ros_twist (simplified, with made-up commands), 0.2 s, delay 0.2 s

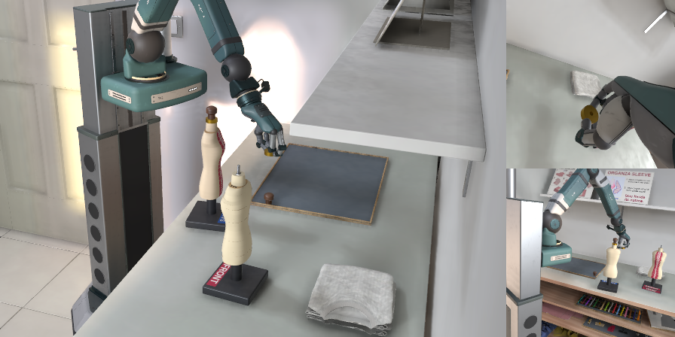R 630 -67 238, 5 5 -100, 97 -23 4, 15, tips 18 26 107, 18 66 108, 7 45 63. Base. Camera 1542 -1178 861, -60 68 -42, 74 67 3

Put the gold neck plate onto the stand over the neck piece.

twist: {linear: {x: 0.076, y: -0.194, z: 0.104}, angular: {x: 0.02, y: 0.00, z: -0.28}}
gripper: {position: 0.000}
thumb: {thumb_x: 0.000, thumb_y: 0.000, thumb_z: 0.000}
index: {index_x: 0.000, index_y: 0.000, index_z: 0.000}
middle: {middle_x: 0.000, middle_y: 0.000, middle_z: 0.000}
cmd_vel: {linear: {x: 0.000, y: 0.000}, angular: {z: 0.00}}
